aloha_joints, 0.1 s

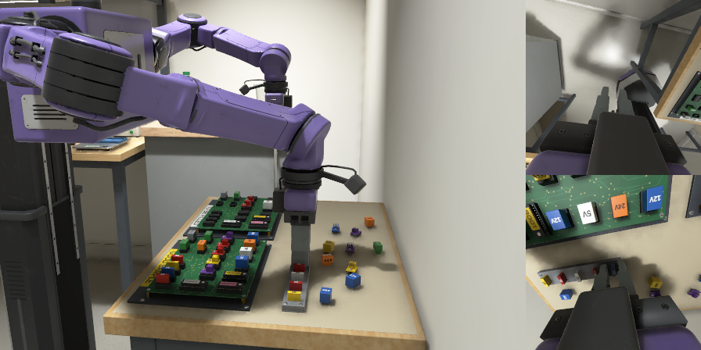R joints 83 50 78 96 -71 -88 -107, 514 -235 25, 0 0 -100, 0 100 0, 20. L joints 163 75 7 123 71 87 -171, 402 364 128, 1 0 -100, 0 -100 0, 19. Torso joints 746. Base. Camera 560 -996 357, -14 96 -24, 99 14 -1
[2.842, 1.312, 0.125, 2.146, 1.234, 1.524, -2.976, 0.20, 1.451, 0.874, 1.367, 1.678, -1.234, -1.536, -1.861, 0.21, 0.746, 0.000, 0.000, 0.000]

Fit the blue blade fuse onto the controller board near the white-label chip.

[2.842, 1.312, 0.125, 2.146, 1.234, 1.524, -2.976, 0.20, 1.451, 0.874, 1.367, 1.677, -1.234, -1.536, -1.861, 0.00, 0.746, 0.000, 0.000, 0.000]
